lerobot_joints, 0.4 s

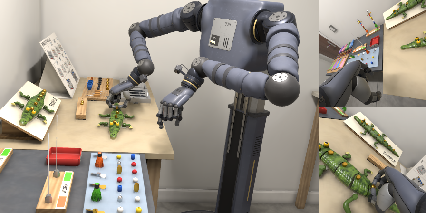R joints 41 68 -87 129 6 -78 107, 393 -299 29, 5 -2 -100, 89 -45 5, 1, tips 16 37 105, 18 60 108, 7 45 63, -11 43 56, -22 42 51. L joints 57 40 -87 130 22 -91 88, 420 100 104, 0 0 -100, -100 0 0, 34, tips 15 -13 124, 15 -80 125, 6 -43 74, -10 -41 66, -21 -39 60. Torso joints 793. Base. Camera 1177 1019 527, -58 -76 -29, -81 59 9
{"right_j1.pos": 40.8, "right_j2.pos": 67.5, "right_j3.pos": -86.8, "right_j4.pos": 128.7, "right_j5.pos": 6.5, "right_j6.pos": -78.3, "right_j7.pos": 106.6, "right_grip.pos": 1, "right_thumb_x.pos": 16.1, "right_thumb_y.pos": 36.7, "right_thumb_z.pos": 105.3, "right_index_x.pos": 18.3, "right_index_y.pos": 59.7, "right_index_z.pos": 108.0, "right_middle_x.pos": 6.7, "right_middle_y.pos": 44.9, "right_middle_z.pos": 62.8, "right_ring_x.pos": -10.5, "right_ring_y.pos": 43.0, "right_ring_z.pos": 55.9, "right_little_x.pos": -22.2, "right_little_y.pos": 42.3, "right_little_z.pos": 51.3, "left_j1.pos": 56.8, "left_j2.pos": 40.5, "left_j3.pos": -87.2, "left_j4.pos": 130.2, "left_j5.pos": 21.7, "left_j6.pos": -90.6, "left_j7.pos": 88.0, "left_grip.pos": 35, "left_thumb_x.pos": 15.3, "left_thumb_y.pos": -12.7, "left_thumb_z.pos": 124.1, "left_index_x.pos": 15.1, "left_index_y.pos": -80.2, "left_index_z.pos": 125.5, "left_middle_x.pos": 6.3, "left_middle_y.pos": -43.2, "left_middle_z.pos": 73.9, "left_ring_x.pos": -9.8, "left_ring_y.pos": -40.6, "left_ring_z.pos": 66.2, "left_little_x.pos": -21.1, "left_little_y.pos": -39.1, "left_little_z.pos": 59.5, "t1.pos": 793.4, "forward.pos": 0.0, "left.pos": 0.0, "turn_left.pos": 0.0}

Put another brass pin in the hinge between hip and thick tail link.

{"right_j1.pos": 40.7, "right_j2.pos": 67.5, "right_j3.pos": -86.8, "right_j4.pos": 128.7, "right_j5.pos": 6.4, "right_j6.pos": -78.3, "right_j7.pos": 106.7, "right_grip.pos": 7, "right_thumb_x.pos": 16.2, "right_thumb_y.pos": 32.3, "right_thumb_z.pos": 105.3, "right_index_x.pos": 17.6, "right_index_y.pos": 65.1, "right_index_z.pos": 107.4, "right_middle_x.pos": 6.7, "right_middle_y.pos": 44.9, "right_middle_z.pos": 62.7, "right_ring_x.pos": -10.7, "right_ring_y.pos": 43.1, "right_ring_z.pos": 55.5, "right_little_x.pos": -21.8, "right_little_y.pos": 42.3, "right_little_z.pos": 51.4, "left_j1.pos": 56.8, "left_j2.pos": 40.5, "left_j3.pos": -87.2, "left_j4.pos": 130.2, "left_j5.pos": 21.7, "left_j6.pos": -90.6, "left_j7.pos": 88.0, "left_grip.pos": 35, "left_thumb_x.pos": 15.0, "left_thumb_y.pos": -12.5, "left_thumb_z.pos": 124.1, "left_index_x.pos": 14.7, "left_index_y.pos": -80.4, "left_index_z.pos": 125.4, "left_middle_x.pos": 6.3, "left_middle_y.pos": -43.7, "left_middle_z.pos": 73.4, "left_ring_x.pos": -9.9, "left_ring_y.pos": -40.6, "left_ring_z.pos": 65.7, "left_little_x.pos": -21.5, "left_little_y.pos": -38.7, "left_little_z.pos": 59.0, "t1.pos": 793.4, "forward.pos": 0.0, "left.pos": 0.0, "turn_left.pos": 0.0}
